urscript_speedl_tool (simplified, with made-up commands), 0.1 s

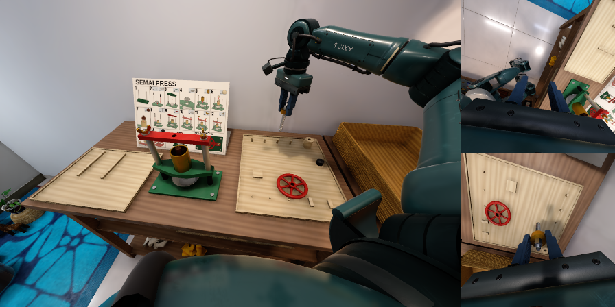R 189 244 498, 2 100 0, -36 1 93, 29. L -368 164 78, 0 100 0, 1 0 100, 42. Base. Head -24 42. Camera 465, 0 67 74, 100 0 0

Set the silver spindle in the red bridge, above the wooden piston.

right: speedl(in_tool([0.255, 0.036, -0.106, -0.04, 0.03, -0.97]), a=5)
right: rq_move(254)
left: speedl(in_tool([0.000, 0.000, 0.000, 0.00, 0.00, 0.00]), a=5)
left: rq_move(158)
set_base([0.000, 0.000, 0.00])
set_head([0.00, 0.00])
